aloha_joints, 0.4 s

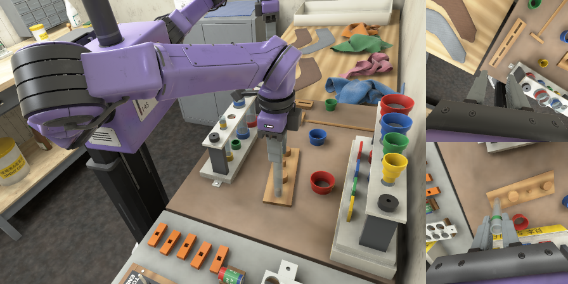R joints 133 30 50 99 -31 -86 84, 500 -138 154, 0 -1 -100, 14 99 -1, 21. L joints 127 74 77 116 -21 -135 -73, 410 317 236, 0 1 -100, 22 -98 -1, 37. Torso joints 720. Base. Camera 579 -599 583, -35 70 -63, 93 32 -16
[2.213, 1.290, 1.345, 2.027, -0.361, -2.350, -1.281, 0.40, 2.313, 0.525, 0.876, 1.736, -0.535, -1.503, 1.464, 0.22, 0.720, 0.000, 0.000, 0.000]

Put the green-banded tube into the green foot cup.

[2.214, 1.292, 1.345, 2.029, -0.361, -2.351, -1.280, 0.40, 2.357, 0.520, 0.883, 1.714, -0.470, -1.560, 1.465, 0.16, 0.720, 0.000, 0.000, 0.000]
